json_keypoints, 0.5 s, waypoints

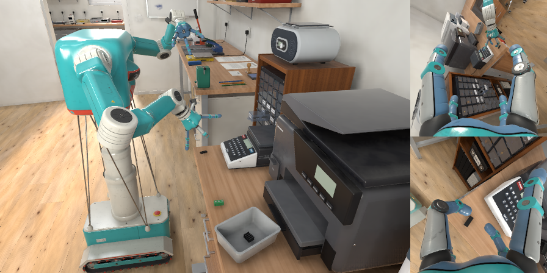R 419 -282 80, 61 16 -78, 25 -97 0, 35, tips 0 -24 111, 95 0 110, 0 24 111, -94 0 110. L 399 89 394, 15 -88 -44, -97 -6 -22, 126, tips 0 73 123, 73 0 123, 0 -73 123, -73 0 123. Camera 267 -1252 578, 14 88 -46, 99 -16 0
{"right": {"points": [345.8, -300.8, 173.0, 412.1, -255.2, 79.8, 425.9, -308.7, 79.8], "thumb": [0.0, -24.4, 111.0], "index": [94.8, 0.0, 109.8], "middle": [0.0, 24.1, 110.9], "ring": [-94.3, 0.0, 110.4]}, "left": {"points": [380.3, 194.9, 446.7, 327.7, 84.7, 377.3, 469.8, 93.0, 410.1], "thumb": [0.0, 72.7, 123.1], "index": [72.8, 0.0, 123.1], "middle": [0.0, -72.8, 123.1], "ring": [-72.8, 0.0, 123.1]}}

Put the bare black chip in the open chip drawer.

{"right": {"points": [326.7, -311.9, 137.1, 392.7, -267.9, 42.8, 405.7, -322.2, 43.1], "thumb": [0.0, -24.6, 110.5], "index": [96.0, 0.0, 108.7], "middle": [0.0, 25.2, 110.8], "ring": [-95.9, 0.0, 108.6]}, "left": {"points": [380.4, 194.9, 446.6, 328.0, 84.6, 377.1, 470.1, 93.1, 410.0]}}
